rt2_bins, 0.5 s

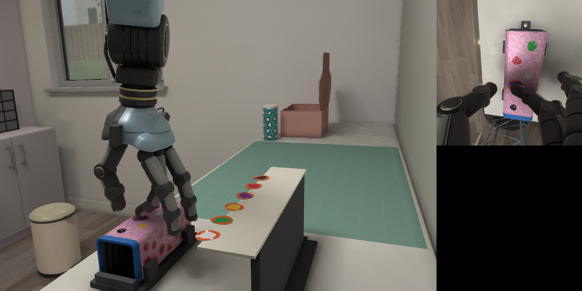R 533 -328 109, 6 12 -99, -40 -90 -14, 24, tips 0 -35 176, 30 95 176, 0 13 178, -30 95 176. Camera -75 -464 341, 98 -2 -22, -3 -100 -4

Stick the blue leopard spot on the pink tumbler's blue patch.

0 127 125 124 128 128 128 213 128 128 128 128 128 128 128 128 128 128 128 128
